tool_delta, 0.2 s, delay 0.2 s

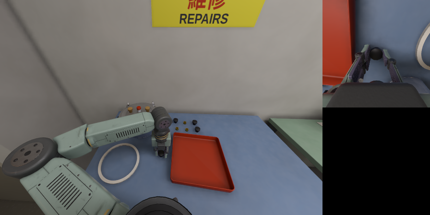R -1 531 302, 0 100 0, -100 0 -2, 32. Base. Camera 561, 0 61 79, 100 0 0

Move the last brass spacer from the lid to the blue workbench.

R500500501500500499511 B500500500
